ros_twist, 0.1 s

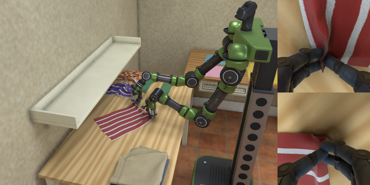R 744 -60 33, 14 0 -99, -57 -82 -8, 0, tips 0 -2 141, 12 4 143, -12 4 143. L 589 69 14, 0 0 -100, 77 -64 0, 0, tips 0 8 141, 12 -8 143, -12 -8 144. Base. Camera 201 1634 1182, 25 -82 -51, -96 -28 -2

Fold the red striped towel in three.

right_twist: {linear: {x: 0.000, y: 0.000, z: 0.000}, angular: {x: 0.00, y: 0.00, z: 0.00}}
right_gripper: {position: 0.000}
right_thumb: {thumb_x: 0.000, thumb_y: 0.000, thumb_z: 0.000}
right_index: {index_x: 0.000, index_y: 0.000, index_z: 0.000}
right_middle: {middle_x: 0.000, middle_y: 0.000, middle_z: 0.000}
left_twist: {linear: {x: 0.009, y: -0.005, z: -0.002}, angular: {x: 0.00, y: 0.00, z: 0.00}}
left_gripper: {position: 0.000}
left_thumb: {thumb_x: 0.000, thumb_y: 0.000, thumb_z: 0.000}
left_index: {index_x: 0.000, index_y: 0.012, index_z: 0.007}
left_middle: {middle_x: 0.000, middle_y: 0.010, middle_z: -0.002}
cmd_vel: {linear: {x: 0.000, y: 0.000}, angular: {z: 0.00}}
